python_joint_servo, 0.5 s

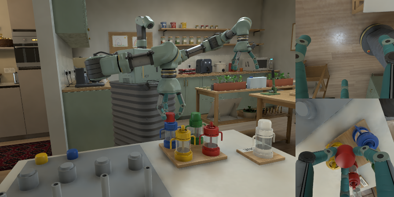R joints 84 50 -77 98 -135 123 96, 508 -299 173, -1 0 -100, 4 100 0, 38, tips 0 -26 146, 24 14 146, -24 14 146. L joints 117 48 -101 82 -119 128 -101, 526 339 336, 0 0 -100, 0 -100 0, 142, tips 0 82 147, 71 -41 147, -71 -41 147. Torso joints 327. Base. Camera 1006 -870 373, -72 67 -17, 68 73 -4
right.servo_j([1.467, 0.877, -1.346, 1.708, -2.359, 2.145, 1.684])
right.gripper.move(0.038)
right.move_thumb(0.000, -0.026, 0.146)
right.move_index(0.024, 0.014, 0.146)
right.move_middle(-0.024, 0.014, 0.146)
left.servo_j([2.045, 0.831, -1.757, 1.424, -2.075, 2.227, -1.771])
left.gripper.move(0.142)
left.move_thumb(0.000, 0.082, 0.147)
left.move_index(0.071, -0.041, 0.147)
left.move_middle(-0.071, -0.041, 0.147)
torso.move(0.327)
base.move(0.000, 0.000, 0.000)

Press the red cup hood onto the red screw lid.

right.servo_j([1.548, 0.510, -1.422, 1.219, -2.346, 2.084, 1.423])
right.gripper.move(0.024)
right.move_thumb(0.000, -0.017, 0.143)
right.move_index(0.012, 0.006, 0.142)
right.move_middle(-0.012, 0.007, 0.142)
left.servo_j([2.046, 0.833, -1.757, 1.427, -2.075, 2.228, -1.770])
